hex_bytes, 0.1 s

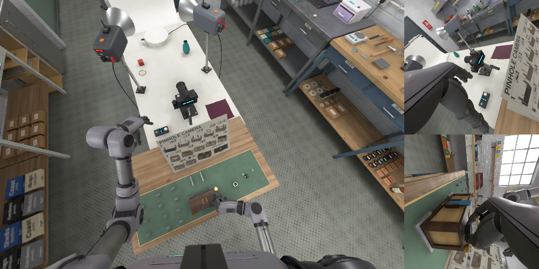R 73 828 -52, -50 62 61, -84 -19 -50, 7, tips 13 31 124, 22 62 125, 5 45 62, -12 43 55, -28 41 51. L -285 621 251, 0 100 0, -29 0 -96, 96, tips 15 12 123, 26 -105 124, 5 -106 125, -16 -106 122, -40 -102 103. Base. Head -3 69. Camera 940, 0 93 36, 100 0 0

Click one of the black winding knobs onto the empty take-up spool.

8157FB811800800800FFF7F07FE809800800800800800800800800800800800800800800800800800800000800800800800800800800800800800800800800800800800800800800800
